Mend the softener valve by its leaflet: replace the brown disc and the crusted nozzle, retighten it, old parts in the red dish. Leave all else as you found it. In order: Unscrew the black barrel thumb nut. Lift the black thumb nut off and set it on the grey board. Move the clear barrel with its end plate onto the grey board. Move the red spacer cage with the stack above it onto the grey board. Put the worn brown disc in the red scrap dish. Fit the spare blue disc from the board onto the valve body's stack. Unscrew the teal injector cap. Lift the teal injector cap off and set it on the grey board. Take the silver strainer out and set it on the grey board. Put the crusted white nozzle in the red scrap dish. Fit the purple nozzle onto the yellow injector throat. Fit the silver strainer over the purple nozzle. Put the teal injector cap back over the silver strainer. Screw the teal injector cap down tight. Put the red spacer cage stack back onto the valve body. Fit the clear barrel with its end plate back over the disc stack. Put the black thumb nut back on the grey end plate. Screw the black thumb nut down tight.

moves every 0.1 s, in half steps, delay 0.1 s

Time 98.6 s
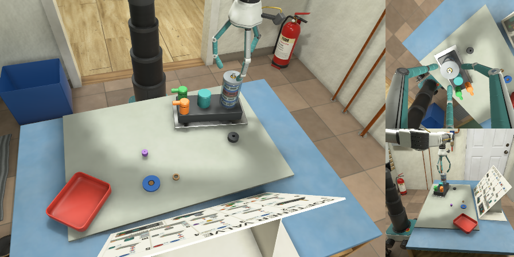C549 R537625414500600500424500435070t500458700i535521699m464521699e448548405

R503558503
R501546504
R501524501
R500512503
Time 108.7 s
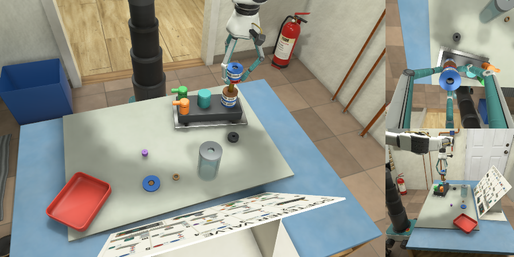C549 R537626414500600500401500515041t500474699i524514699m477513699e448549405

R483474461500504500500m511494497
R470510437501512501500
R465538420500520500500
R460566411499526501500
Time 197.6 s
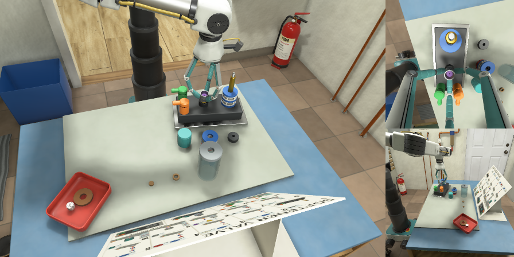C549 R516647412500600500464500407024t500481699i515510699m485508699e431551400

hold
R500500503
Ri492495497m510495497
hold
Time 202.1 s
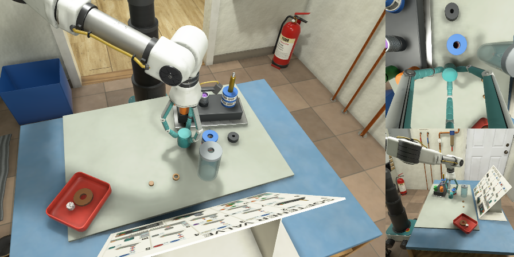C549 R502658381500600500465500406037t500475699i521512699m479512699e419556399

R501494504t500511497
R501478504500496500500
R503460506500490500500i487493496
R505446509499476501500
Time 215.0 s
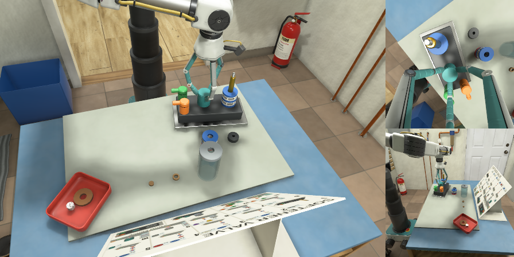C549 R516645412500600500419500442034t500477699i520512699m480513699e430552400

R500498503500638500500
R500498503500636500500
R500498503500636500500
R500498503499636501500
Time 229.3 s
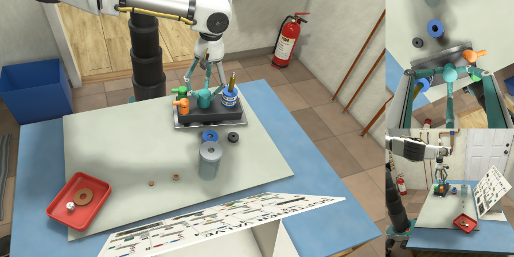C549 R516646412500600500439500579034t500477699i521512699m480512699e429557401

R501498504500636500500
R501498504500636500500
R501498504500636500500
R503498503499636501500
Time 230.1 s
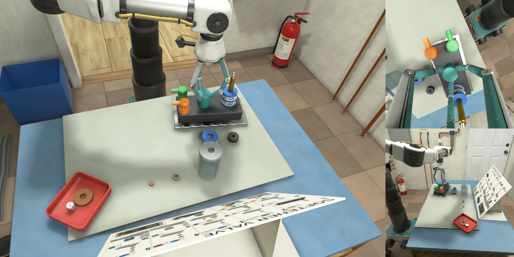C549 R516646411500600500569500572034t500477699i523509699m483514699e428563403

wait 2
Rt500512496i482496495m511488495
R501498504500500500500t500504499i494499499m503495499
R501498504500498500500t500499500i501500500m499500500
R501498504500492500500t500499500i501501500m499500500
R500498503500464500500t500498500i501501500m499501500
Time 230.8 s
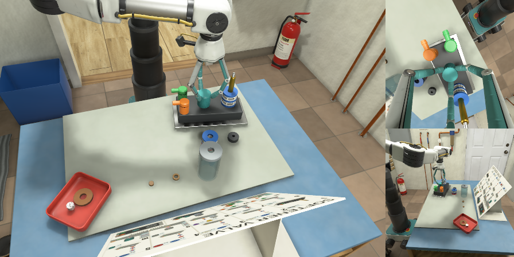C549 R516646412500600500569500573038t500475699i524509699m481515699e428563403

R500498503500432500500t500498500i502502500m498501500
R500498503500408500500t500497500i503502500m497502500
R500498503499398501500
R501498501499396501500m497501500
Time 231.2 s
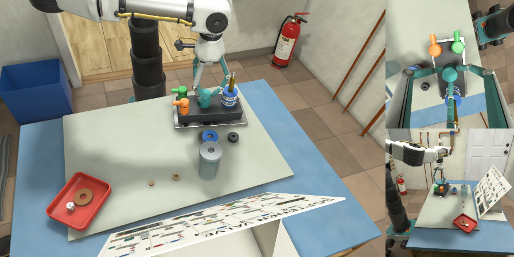C549 R516646412500600500535500594043t500472699i527511699m478517699e428561402

R503498503500402500500t500499500i500502500m497499500
R503498503500430500500t500498500i499503500m497499500
Rm498499500
hold
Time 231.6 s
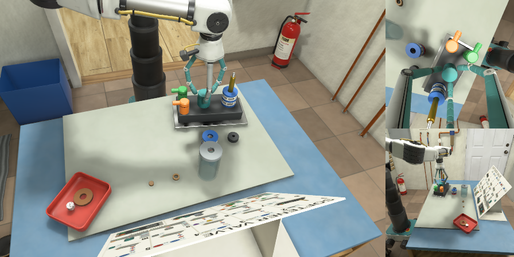C549 R516646412500600500482500598048t500470699i526514699m474516699e429559402

hold
hold
Rt500504500i496498500m503497500
R500498503500502500500
Rm504497500
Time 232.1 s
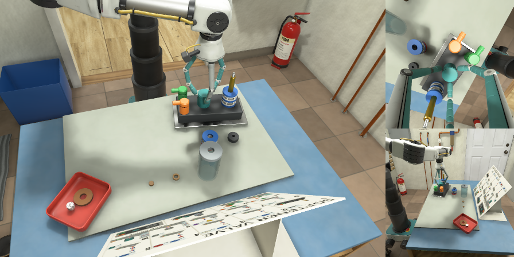C549 R516646412500600500482500598044t500472699i525514699m475515699e429559402

R501498501500508500500t500504500i496498500m504498500
R501498501500536500500
R501498501500570500500t500499500i499500500m501499500
R500500503500594500500t500505498i491496497m508494497
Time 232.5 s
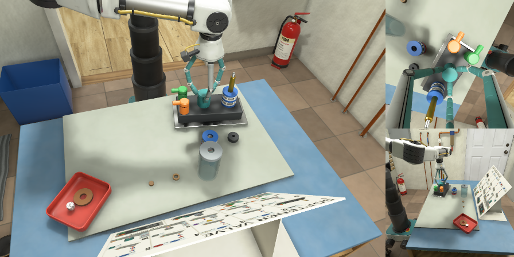C549 R516646412500600500494500600039t500475699i523512700m478514700e429560402

R500500503500602500500t500511497i483492495m516489495
R501500501500604500500t500515496i479489493m520487493e500510503
R501498501500598500500i479492493m518485493
R501498501499570501500i477497493m514481493
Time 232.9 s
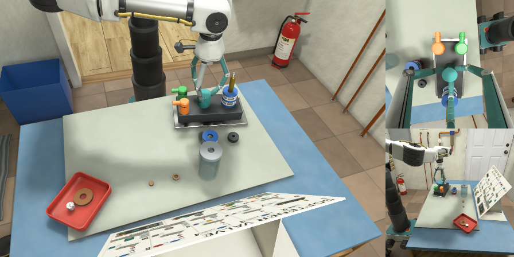C549 R516646412500600500558500582035t500476698i523504698m485518698e428562402

Ri475502494m511476493
R503498503500514500500t500514496i474506494m508472493
Ri474509494m507470493
Ri474510494
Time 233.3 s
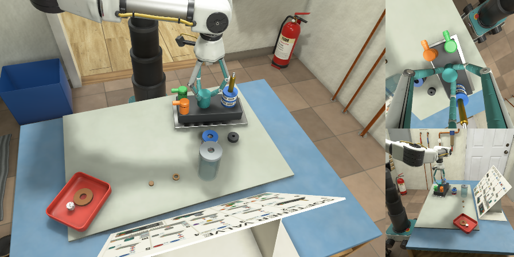C549 R516646412500600500569500572034t500476698i523502698m486520698e428562403

Rt500510497i483502496m509482495
Rt500504499i494502499m502493499
Rt500499500i501500500m499500500
R503498503500504500500t500499500i501501500m498500500
R501494501500504500500t500498500i501502500m497500500
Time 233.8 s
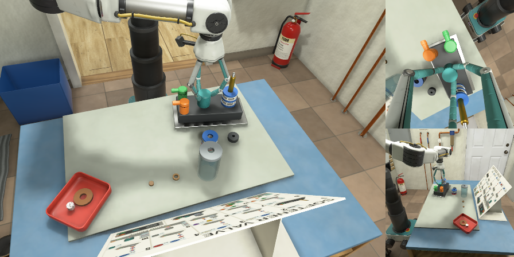C549 R516646412500600500570500572038t500475698i525501698m487521698e428562403

R501478501t500498500i501503500m497500500
R501460499499500501500t500494500i504507500m492502500
R503454486499488501500t500490501i508512501m487500501
R506458469500474500500t500492501i505512501m488498501
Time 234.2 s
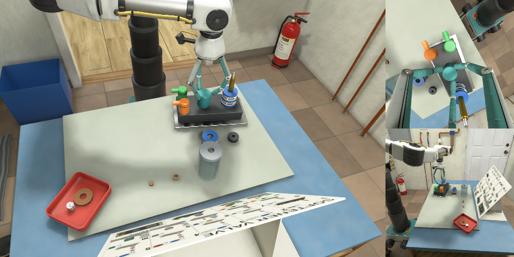C549 R516642411500600500570500571046t500470698i528506698m480522698e429560402

R508474454500454500500m492497501
R510488441500438500500i499504500m496498500
R510500438500426500500
R510508441500420500500
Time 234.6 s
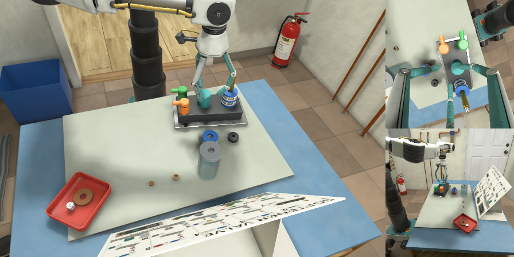C549 R518638403500600500547500588059t500464699i532517699m470519699e429556401

R508514445500418500500m499499500
R508518448499418501500
R510522449497418500500
R510528449499418499500
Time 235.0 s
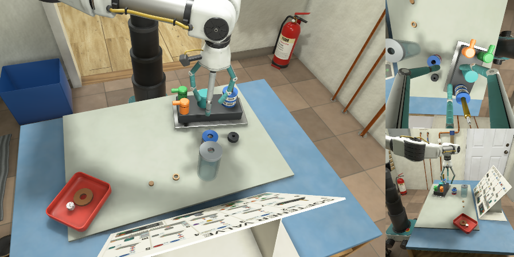C549 R519641391499600500494500600059t500464699i531517699m469518699e432556401

R508534451499422499500
R507540452500428500500
R507542458499446501500
R506538469499464501500
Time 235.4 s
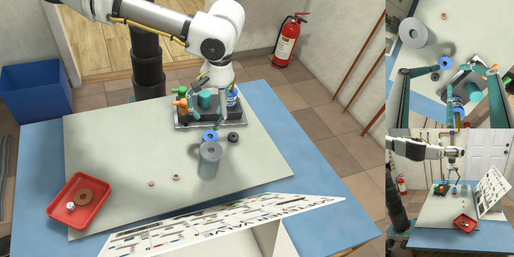C549 R521648382499600500453499588059t500464699i531517699m469518699e436558403

R505526482499482499500
R502510493499492499500i500501500
hold
hold
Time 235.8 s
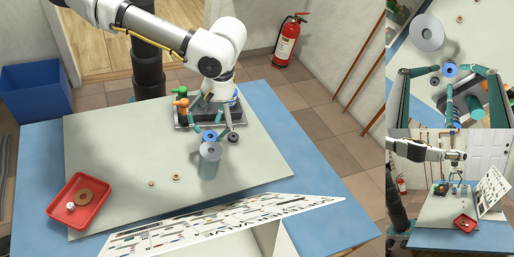C549 R521651380500600500446500584059t500464699i531518699m469518699e437559404

hold
hold
hold
R501518501
R503540503
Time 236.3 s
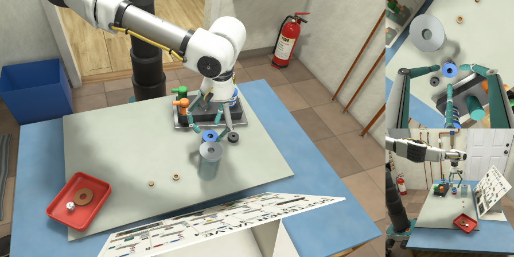C549 R521653380500600500446500584059t500464699i531518699m469518699e437560404

R501562504
R501568504
R500558503
R500544503
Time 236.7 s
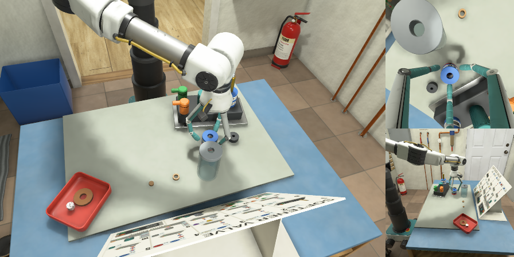C549 R521664380500600500446500584059t500464699i531518699m469518699e440565407

R501524501
hold
hold
hold
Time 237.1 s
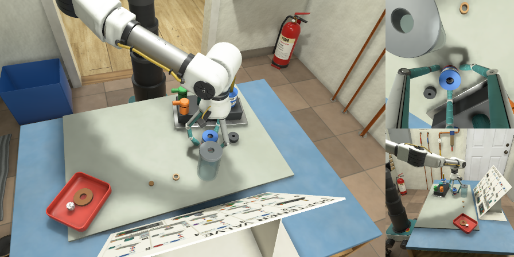C549 R521666380500600500446500584059t500464699i531518699m469518699e440567407

Rt500505500i496497500m504497500
Ri492495500m508495500
hold
Rt500505500i496498500m504498500
Ri501501500m503498500
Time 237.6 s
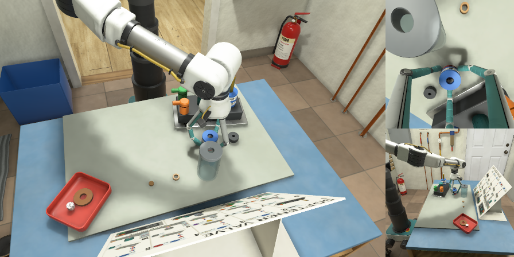C549 R521666380500600500446500584046t500470699i525514699m474515699e440567407

Rt500501500i498499500m502499500
Rt500503499i493496499m507496499
R500500503t500509498i486492497m514492497
R500488503t500510497i485492496m515491496
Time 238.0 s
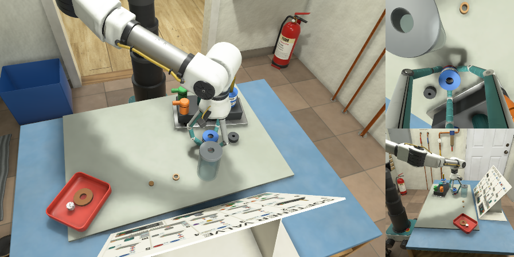C549 R521666380500600500446500584041t500473699i523513699m476513699e440567407

R501466504i487493496
R504436513500492500500i487493496m514493496
R508408526500480500500
R510390540500468500500
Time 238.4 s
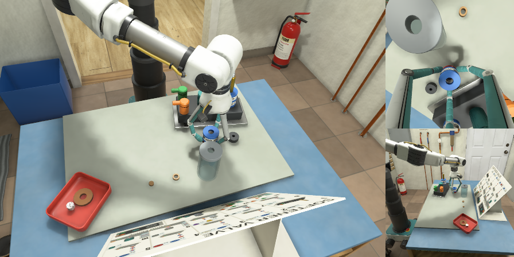C549 R522655382500600500440500580041t500473698i523513699m476514699e438563405

R513384554500456500500
R515384568500448500500
R517388578501444501500
R519396587501442501500
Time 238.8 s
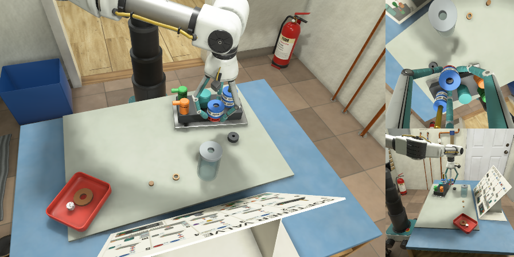C549 R524638392500600500421501562041t500473698i523513699m476514699e436553402

R522404595500444503500
R523416602501448501500
R523430602500456500500
R520450594500468500500
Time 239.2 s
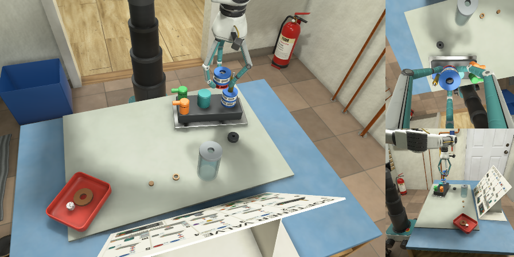C549 R528622411500600499405500531041t500473698i523513699m476514699e439545401

R517472578501482501500
R512488553501492501500
R506496530
hold
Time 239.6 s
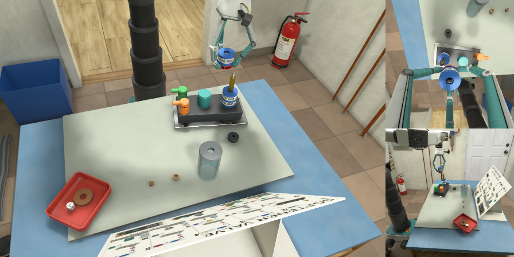C549 R529620419500600500403500525041t500473698i523513699m476514699e442544402

hold
hold
hold
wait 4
R513500493
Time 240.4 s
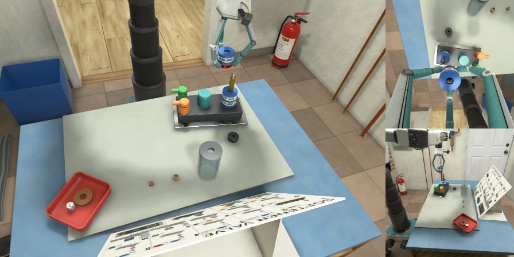C549 R529620419500600500403500525041t500473698i523513699m476514699e442544402

R526502484
R537504478
R537508478
R529512484
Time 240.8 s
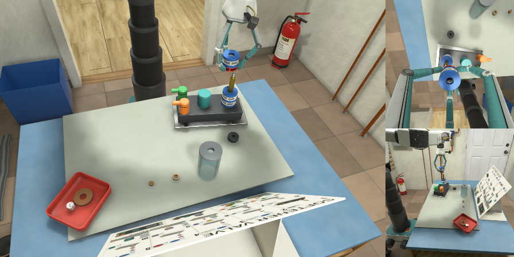C549 R535621415500600500403500525041t500473698i523513699m476514699e446544404

R516518490
R509526497
R503532500
R503530503
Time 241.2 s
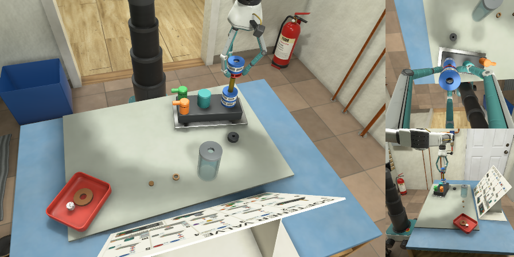C549 R536625414500600500403500525041t500473698i523513699m476514699e448546405

R501524504
hold
R500506503t500508499i486493496m514491496
hold
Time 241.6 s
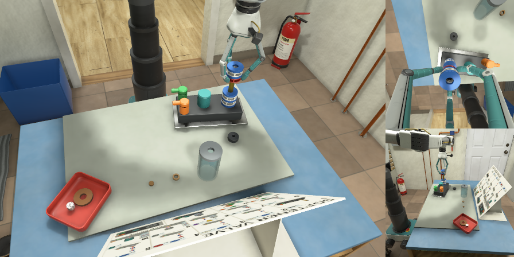C549 R537628414500600500403500525041t500473699i523513699m476513699e448548405

hold
R501498501
R501500501
R501514501
R501532501
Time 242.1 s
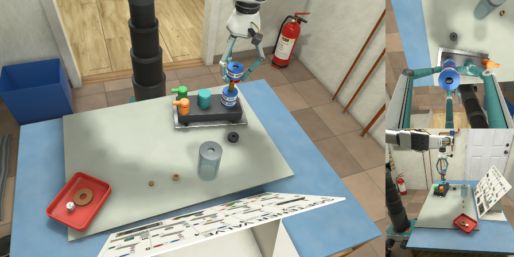C549 R536630414500600500403500525041t500473699i522513699m476513699e448548405

R500550503
R500556503
R500550503
R503536503
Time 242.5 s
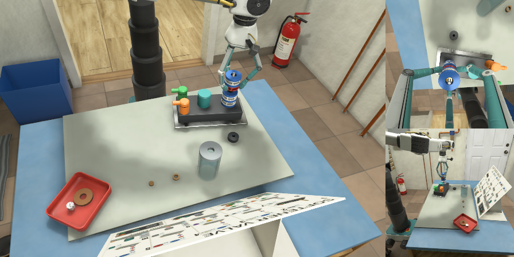C549 R536638414500600500403500525041t500473699i522513699m476513699e449553406

R503520503m515493496
hold
hold
hold
Rt500504499i493496498m507496498
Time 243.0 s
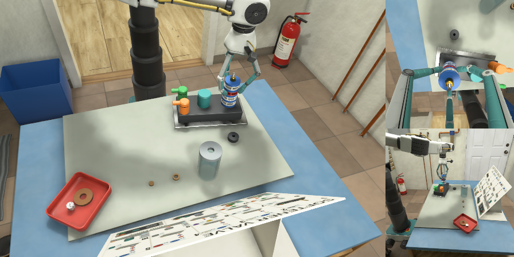C549 R537641414500600500403500525043t500472699i524514700m475514700e449554407

Rt500501500i500500501m500500501
R500500503500498500500t500499500i501501500m499500500
R500496503t500498500i501501500m499501500
R500480503t500498500i502501500m498501500
R501456501t500497500i502501500
R501436501t500492500i508505500m493504500
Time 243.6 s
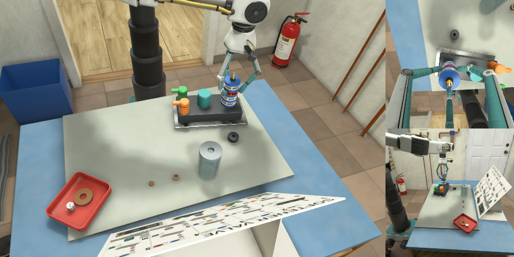C549 R536638414500600500403500525047t500470699i525515699m473515700e448553406

R501428499t500489500i511506500m491506500
R497438489500498500500t500491500
R491454470500494500500
R482478440500486500500m498501500
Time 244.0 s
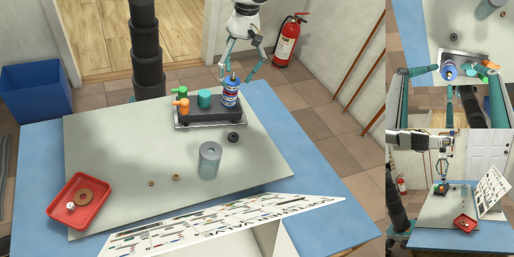C549 R536628412500600500403500523069t500459699i535520699m465520700e447547405

R474492415500476500500
R469506395499464501500
R466514386499456501500
R465520382499450501500
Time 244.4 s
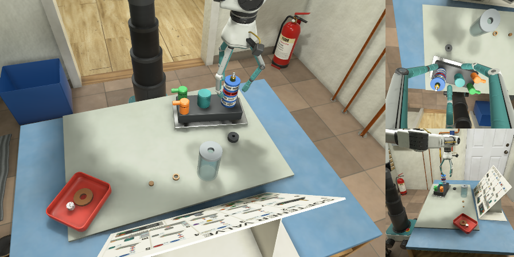C549 R531628395500600500400500505070t500459699i536520699m464520700e442546403

R463522380500448500500
R463524380500446500500
R465522382499448499500
R467520387499456499500
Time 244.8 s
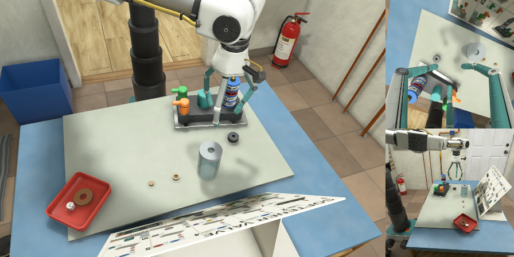C549 R524632373500600501404500473070t500459699i536520699m464520700e441548402

R471518397497464500500
R475514419499476501500
R482508440
R488502467
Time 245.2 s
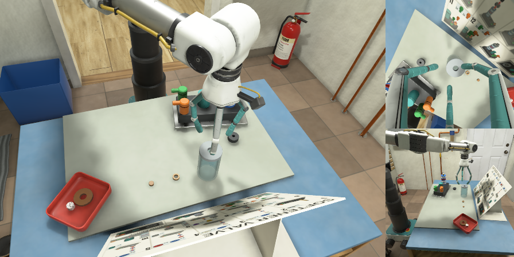C549 R519635356500600501409500458070t500459699i536520699m464520700e445549404

R496500487
hold
hold
hold
hold
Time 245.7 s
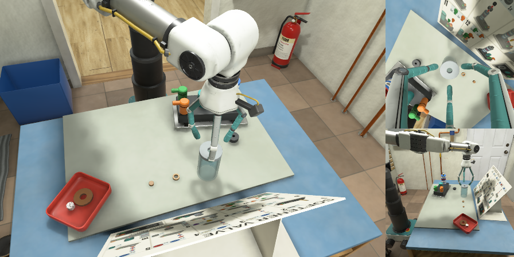C549 R519635355499600500409500457070t500459699i536520699m464520700e446549404

hold
R501512501
R503528503499500499500
R503546503
R503550503
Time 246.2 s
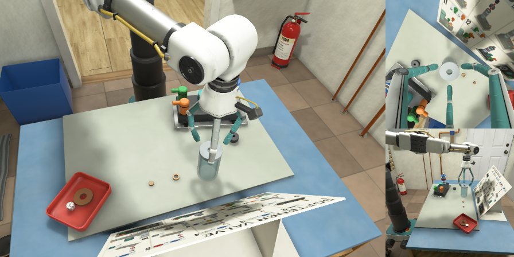C549 R519640355500600500409500458070t500459699i536520699m464520700e446551405

R501544504
R501532504
R500516503
hold
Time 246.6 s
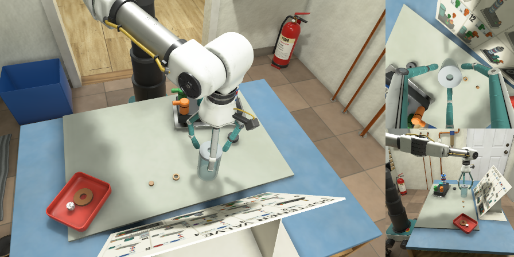C549 R519646355500600500409500458070t500459699i536520699m464520700e448555407

hold
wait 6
Rt500505500i496498500m505498500
hold
Ri496498500m505498500
